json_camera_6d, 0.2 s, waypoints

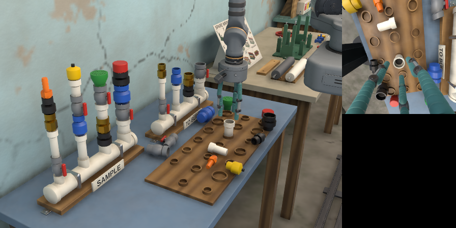R 224 -6 1472, 0 90 43, -100 0 0, 58. Base. Camera 1504, 0 -90 -43
{"arm": {"position": [0.224, -0.006, 1.472], "rotation": [0.003, 0.434, -0.901, -1.000, 0.003, -0.002], "gripper": 0.058}, "base": [0.000, 0.000, 0.000]}

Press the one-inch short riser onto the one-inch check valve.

{"arm": {"position": [0.223, 0.002, 1.476], "rotation": [0.003, 0.434, -0.901, -1.000, -0.005, -0.006], "gripper": 0.058}, "base": [0.000, 0.000, 0.000]}
